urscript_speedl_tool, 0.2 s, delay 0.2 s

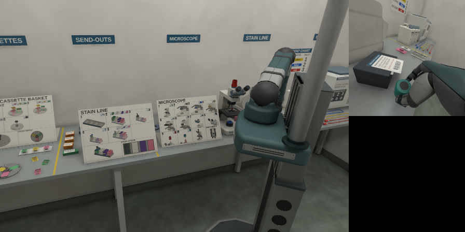R 695 718 1419, -19 91 38, 89 0 46, 24, tips 15 18 125, 15 70 126, 7 44 64. Base. Camera 796, 1 43 90, 100 -3 0

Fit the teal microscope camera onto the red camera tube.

speedl(in_tool([0.141, -0.082, -0.128, 0.07, 0.01, -0.14]), a=5)
rq_move(230)
set_thumb([0.000, 0.000, 0.000])
set_index([0.000, 0.000, 0.000])
set_middle([0.000, 0.000, 0.000])
set_base([0.000, 0.000, 0.00])
